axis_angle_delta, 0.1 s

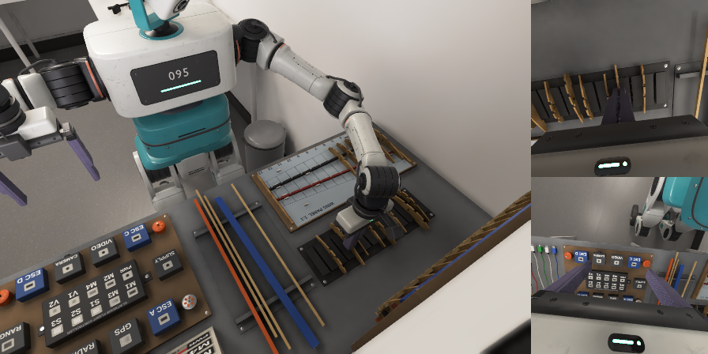R 270 -316 1052, 0 0 -100, 0 100 0, 128. L 589 254 828, 0 0 -100, 4 -100 0, 3. Base. Camera 799 -117 1535, -56 30 -77, 47 88 1

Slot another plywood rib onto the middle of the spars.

left position: 0.0 0.1 1.0; gripper: 0.0
base: 0.0 0.0 0.0
